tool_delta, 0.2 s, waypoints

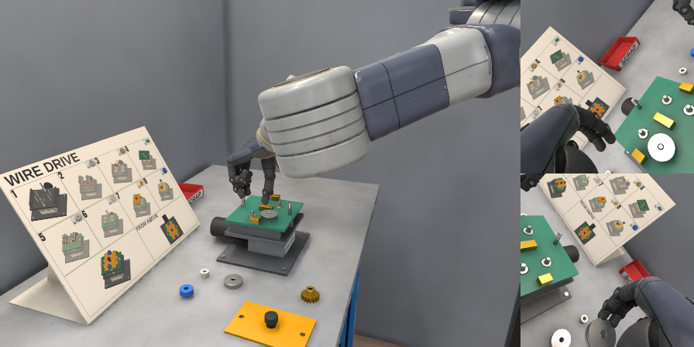R 75 322 1020, 0 100 0, -99 0 -10, 31, tips 15 24 124, 24 70 125, 6 70 125, -10 42 56, -22 42 51. L -12 310 763, 0 100 0, 74 0 -67, 41, tips 15 -19 125, 24 -75 126, 6 -75 125, -10 -40 66, -21 -39 59. Base. Camera 486, 0 33 94, 100 0 0

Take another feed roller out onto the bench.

R463488532500500488485t502522493i499488497m500489497r500500501l500500500 L529496500500500482499t500500500i500500500m500500500r500500500l500500500 B500500500
